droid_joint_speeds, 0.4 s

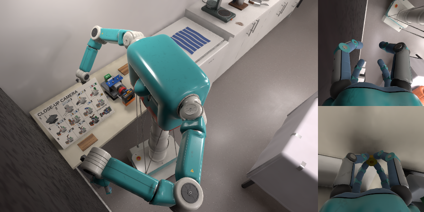R joints 28 69 -72 86 71 -47 -138, 335 -486 840, 0 0 -100, -97 26 0, 18, tips 0 -14 122, 17 0 122, 0 18 122, -15 0 123. L joints 74 68 -52 104 -82 104 -54, 442 301 1261, 0 0 -100, -29 -96 0, 53, tips 0 33 123, 33 0 123, 0 -33 123, -33 0 123. Torso joints 642. Base. Camera 402 548 2064, -32 -46 -83, -86 51 4

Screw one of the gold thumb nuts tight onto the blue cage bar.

[0.22, 0.58, 0.06, 0.69, 0.21, -0.26, 0.15, 0.97, 0.000, 0.000, 0.000, 0.000, 0.000, 0.000, 0.000, 0.000, 0.000, 0.000, 0.000, 0.000, 0.01, 0.00, 0.00, -0.01, 0.01, 0.01, 0.00, 0.58, 0.000, 0.000, 0.000, 0.000, 0.000, 0.000, 0.000, 0.000, 0.000, 0.000, 0.000, 0.000, -0.005, 0.000, 0.000, 0.000]
